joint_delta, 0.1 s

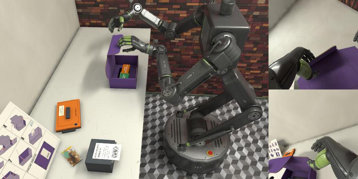R joints 42 24 0 79 70 -69 32, 635 -212 1019, 12 91 -41, 99 -13 0, 37, tips 15 20 124, 21 73 125, 4 73 125, -12 74 121, -27 75 109. L joints 46 19 -70 111 -49 -76 77, 554 8 1026, 91 -1 -41, -41 0 -91, 41, tips 15 -20 125, 21 -75 125, 4 -76 125, -13 -77 122, -27 -77 109. Torso joints 394. Base. Camera 360 1105 1711, 9 -73 -68, -99 -10 -2

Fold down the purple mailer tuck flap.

R499500500500500500500501t500500500i500500500m500500500r500500500l500500500 L511497512505532497480499t500501500i500502501m500501500r500501500l500500500 B500500500
